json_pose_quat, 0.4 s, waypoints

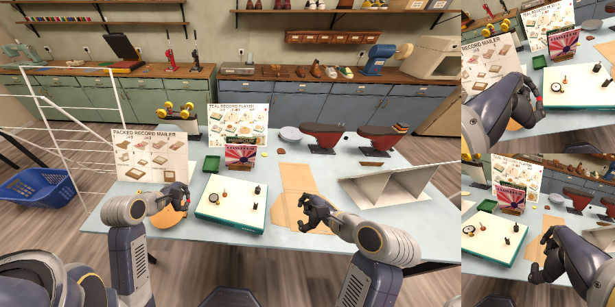R 362 -196 241, 9 40 -91, 98 -21 0, 29, tips 16 17 107, 16 77 107, 6 43 74, -10 40 66, -21 39 59. L 386 184 224, 7 -39 -92, -98 -20 1, 2, tips 19 -34 106, 20 -58 108, 7 -45 63, -10 -43 56, -22 -42 50. Base. Camera 114 7 737, 73 6 -69, 8 -100 0
{"right": {"position": [0.362, -0.196, 0.241], "rotation": [0.130, -0.761, -0.614, -0.165], "gripper": 0.029, "thumb": [0.016, 0.017, 0.107], "index": [0.016, 0.077, 0.107], "middle": [0.006, 0.043, 0.074], "ring": [-0.010, 0.040, 0.066], "little": [-0.021, 0.039, 0.059]}, "left": {"position": [0.386, 0.184, 0.224], "rotation": [0.129, 0.760, -0.618, 0.154], "gripper": 0.002, "thumb": [0.019, -0.034, 0.106], "index": [0.020, -0.058, 0.108], "middle": [0.007, -0.045, 0.063], "ring": [-0.010, -0.043, 0.056], "little": [-0.022, -0.042, 0.050]}, "base": [0.000, 0.000, 0.000]}

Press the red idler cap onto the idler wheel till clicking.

{"right": {"position": [0.363, -0.196, 0.241], "rotation": [0.131, -0.761, -0.614, -0.165], "gripper": 0.028}, "left": {"position": [0.495, 0.122, 0.134], "rotation": [0.127, 0.747, -0.629, 0.175], "gripper": 0.000, "thumb": [0.020, -0.041, 0.103], "index": [0.020, -0.050, 0.104]}}
